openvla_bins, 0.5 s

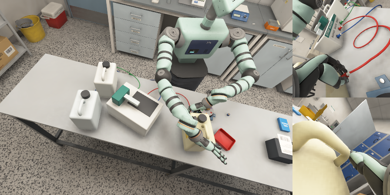R 290 265 714, 17 72 68, 76 34 -55, 25, tips 46 87 63, 22 121 81, 4 129 86. L 277 102 913, -8 65 76, 99 -6 16, 9, tips 11 -26 105, 20 -46 106, 6 -50 105. Base. Camera 853, 11 -52 -85

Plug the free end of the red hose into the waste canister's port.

128 128 128 128 128 128 79 128 128 128 128 128 128 128 128 128 126 129 128 131 125 124 0 128 128 128 128 128 128 128 128 128 128 128 128
